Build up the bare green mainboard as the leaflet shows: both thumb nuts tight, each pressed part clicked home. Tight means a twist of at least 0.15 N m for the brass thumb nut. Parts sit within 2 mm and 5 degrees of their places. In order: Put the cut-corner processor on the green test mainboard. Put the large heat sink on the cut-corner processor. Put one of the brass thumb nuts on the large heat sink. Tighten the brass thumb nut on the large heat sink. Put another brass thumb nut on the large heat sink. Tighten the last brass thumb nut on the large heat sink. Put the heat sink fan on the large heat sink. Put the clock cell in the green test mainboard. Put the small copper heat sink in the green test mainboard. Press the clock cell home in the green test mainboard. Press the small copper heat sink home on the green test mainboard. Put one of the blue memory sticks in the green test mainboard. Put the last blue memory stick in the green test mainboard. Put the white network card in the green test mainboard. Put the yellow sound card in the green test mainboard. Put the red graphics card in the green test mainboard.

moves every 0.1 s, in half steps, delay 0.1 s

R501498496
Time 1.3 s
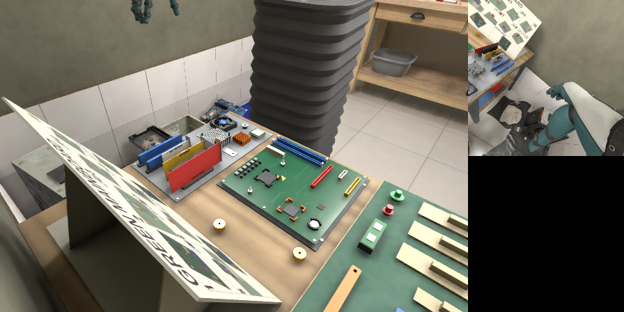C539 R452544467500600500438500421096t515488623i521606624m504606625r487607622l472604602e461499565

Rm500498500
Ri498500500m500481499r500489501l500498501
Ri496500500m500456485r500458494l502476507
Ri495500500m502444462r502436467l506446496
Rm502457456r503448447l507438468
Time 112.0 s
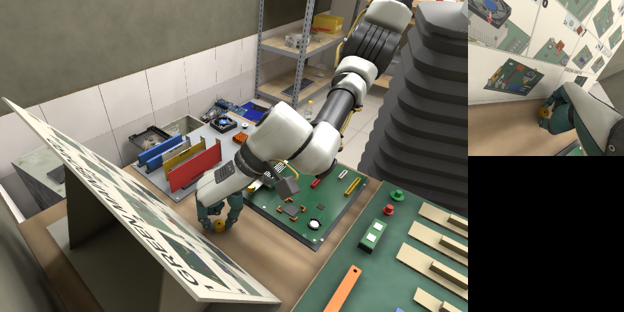C539 R497607333500600500401500484007t515532624i515564626m506544574r490540566l479539559e575545397

Rt502518494i503483494
Rm500500497r500500497
Rm500500497r500500497l501501497
Rm500500497
Rm500500497r500500497
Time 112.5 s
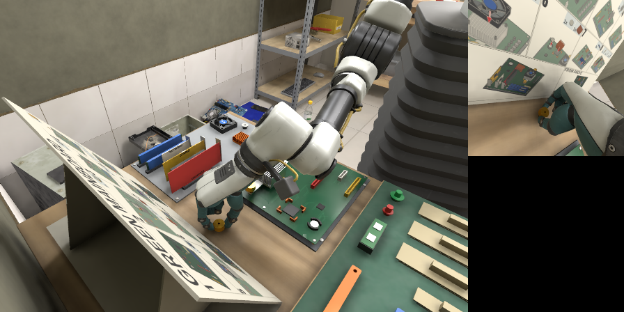C539 R497607334500600500401500484006t515532624i516563625m506544569r490540561l479540555e575545397

Rm500500497r500500497l500500498
hold
R504488501500498500500m500500497r500501497l500500498
R505476503500494500500
R507466509500486502500m500500497l500501498
R512464514500476502500
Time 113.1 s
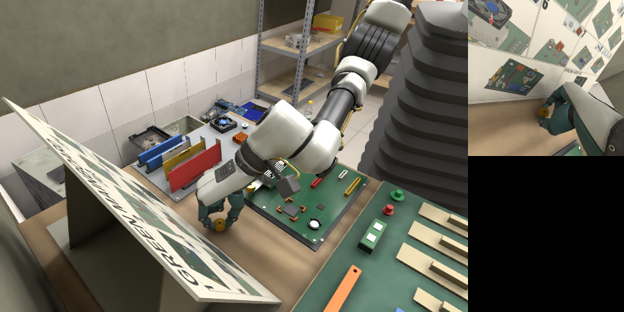C539 R497605334500600500402500482006t515532624i516563625m506544565r490540557l479540552e575546399

R519468519500466500500m500501498r500501499l500501499
R520470523500462500500
R522472525500458500500
R522476525500458500500r499502499l500501500
R522478523500456500500
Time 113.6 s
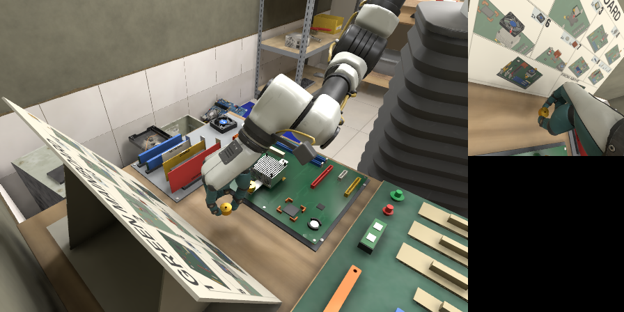C539 R501599338499600500411500455007t515532624i516563625m506545563r490541556l478541551e574551414

R522480523500456500500
R522480525500456500500
R522482525500458498500
R520482525500458498500
R522484523500458500500
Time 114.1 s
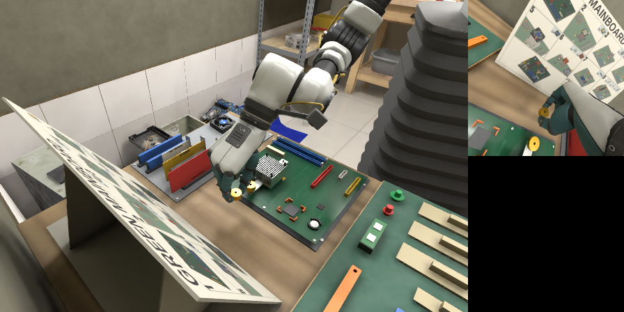C539 R506595344499600500432500426007t515532624i516563625m506545563r490543556l478542551e569550428

R522484523500458500500
R522486523500458500500
R520484523500456498500
R522486525500456498500
R522486525500456500500
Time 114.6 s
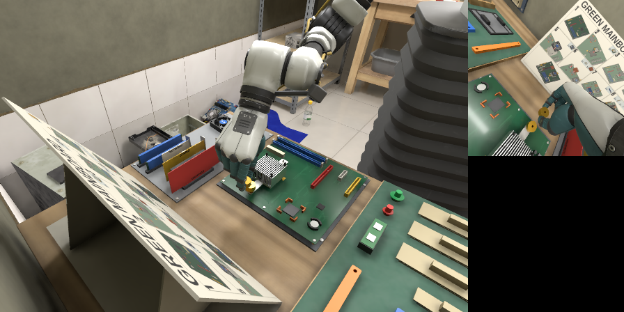C539 R511592350499600500466500406007t515532624i516563625m506545563r490543556l478542551e562545440

R522488525500458500500
R522486523500458500500
R522488523500458498500
R522488523500456500500
R520490523500456500500
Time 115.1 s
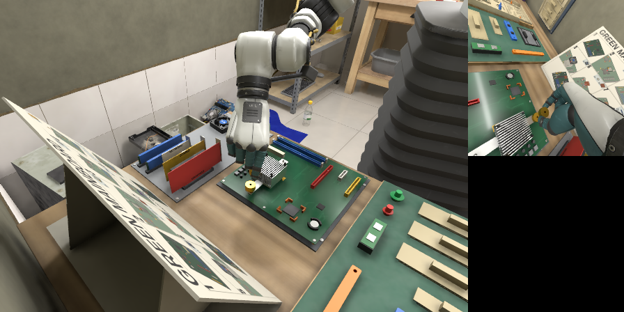C539 R516590356499600500500500400007t515532624i516563625m506545563r490543556l478542551e555537449

R520490523500456500500t503517495
R522492523502458498500
R522492523502458498500
R522492523502458500500
R520492523500456500500
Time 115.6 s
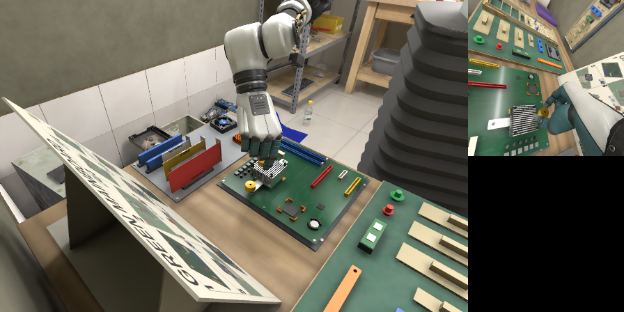C539 R520588361500600500531500405007t516532624i516563625m506545563r490543556l478542551e550530452

R522494523500456500500
R522494523500456500500
R522496523502456500500
R522496523502458500500
R522498523502458498500
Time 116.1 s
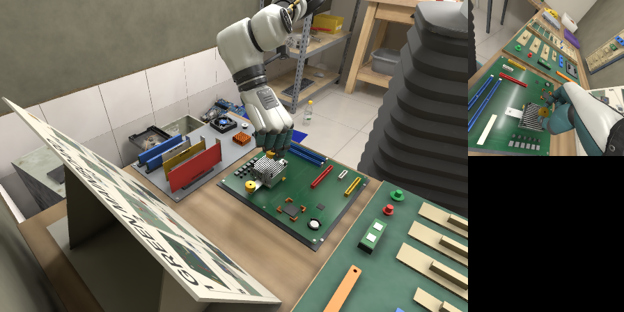C539 R525588367499600500566501424007t516532624i516563625m506545563r490543556l478542551e548528451

R522500523500458500500
R522502523500456500500
R522504523500456500500
R522506523502456500500
R519510521502460500500
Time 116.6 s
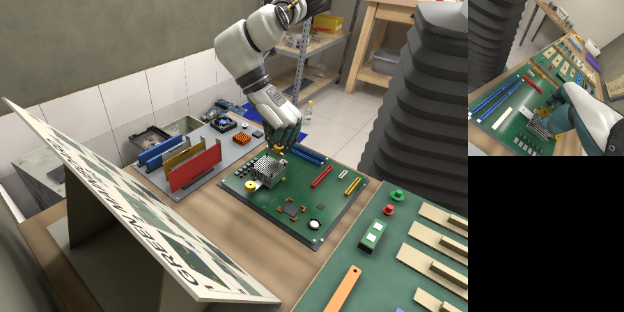C539 R529589372499600500586501449007t516532624i516563625m506545563r490543556l478542551e549530448

R519514519502464500500
R517518518502468500500
R514522514500474500500
R512524510500480500500
R509526507500488500500
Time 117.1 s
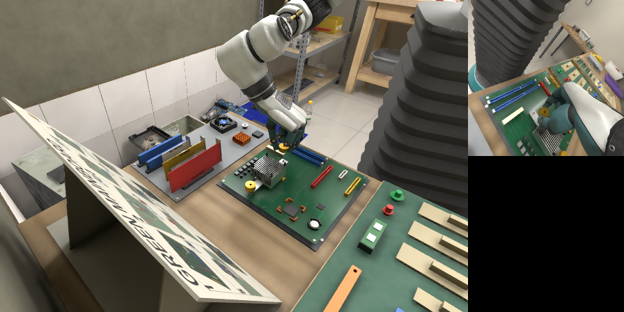C539 R533594377499600500597501475007t516532624i516563625m506545563r490543556l478542551e553535444

R507520503502494500500
R504510501502498500500
hold
hold
hold
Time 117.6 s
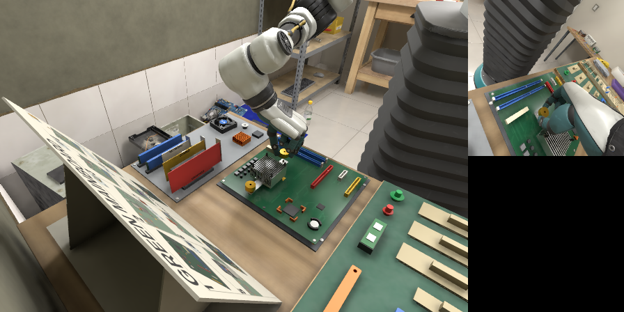C539 R534597378500600501598501478007t516532624i516563625m506545563r490543556l478542551e554538443

hold
hold
R500498498
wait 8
R502500500496500499500
R502502500494500499500
